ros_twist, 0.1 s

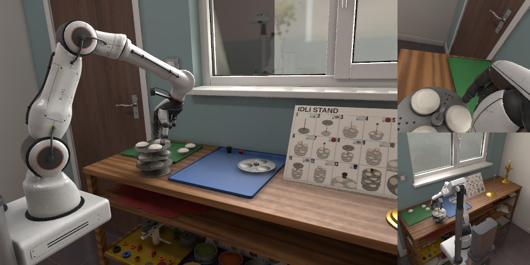R 561 -11 961, -18 11 -98, 52 85 0, 42, tips 21 23 176, 21 111 178, 9 61 102, -14 58 89, -31 57 79. Base. Camera -398 -873 1312, 80 55 -25, 55 -83 -6

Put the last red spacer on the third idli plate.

twist: {linear: {x: 0.000, y: 0.000, z: 0.000}, angular: {x: 0.00, y: 0.00, z: 0.00}}
gripper: {position: 0.044}
thumb: {thumb_x: 0.000, thumb_y: 0.000, thumb_z: 0.000}
index: {index_x: 0.000, index_y: 0.000, index_z: 0.000}
middle: {middle_x: 0.000, middle_y: 0.000, middle_z: 0.000}
ring: {ring_x: 0.000, ring_y: 0.000, ring_z: 0.000}
little: {little_x: 0.000, little_y: 0.000, little_z: 0.000}
cmd_vel: {linear: {x: 0.000, y: 0.000}, angular: {z: 0.00}}
